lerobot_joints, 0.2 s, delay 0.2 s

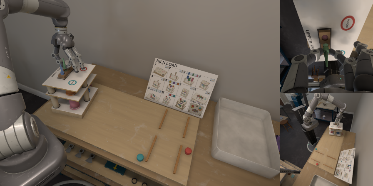R joints -69 39 -37 84 -7 96 65, 446 385 1122, -20 -15 -97, 41 -91 6, 14, tips 0 -21 175, 30 94 176, 0 16 178, -30 94 176. Torso joints 850. Base. Camera 56 -460 1711, 59 44 -67, 66 -75 8
{"j1.pos": -68.6, "j2.pos": 38.6, "j3.pos": -36.9, "j4.pos": 83.8, "j5.pos": -7.2, "j6.pos": 96.3, "j7.pos": 65.4, "grip.pos": 9, "thumb_x.pos": 0.0, "thumb_y.pos": -20.8, "thumb_z.pos": 175.2, "index_x.pos": 30.3, "index_y.pos": 94.4, "index_z.pos": 176.3, "middle_x.pos": 0.0, "middle_y.pos": 16.3, "middle_z.pos": 177.7, "ring_x.pos": -30.3, "ring_y.pos": 94.3, "ring_z.pos": 176.3, "t1.pos": 849.9, "forward.pos": 0.0, "left.pos": 0.0, "turn_left.pos": 0.0}

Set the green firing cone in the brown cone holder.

{"j1.pos": -68.7, "j2.pos": 38.5, "j3.pos": -37.0, "j4.pos": 84.3, "j5.pos": -6.7, "j6.pos": 95.4, "j7.pos": 65.8, "grip.pos": 0, "thumb_x.pos": 0.0, "thumb_y.pos": -8.0, "thumb_z.pos": 170.4, "index_x.pos": 30.3, "index_y.pos": 94.1, "index_z.pos": 175.8, "middle_x.pos": 0.0, "middle_y.pos": -4.5, "middle_z.pos": 168.8, "ring_x.pos": -30.3, "ring_y.pos": 94.1, "ring_z.pos": 176.3, "t1.pos": 849.9, "forward.pos": -0.1, "left.pos": 0.0, "turn_left.pos": 0.0}
